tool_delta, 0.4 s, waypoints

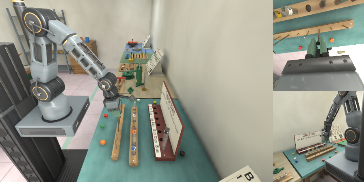R -93 445 533, 17 98 0, 1 0 -100, 11. Base. Camera 1388, 1 50 87, 100 -2 0

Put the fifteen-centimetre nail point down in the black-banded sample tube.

R513504463500500500497
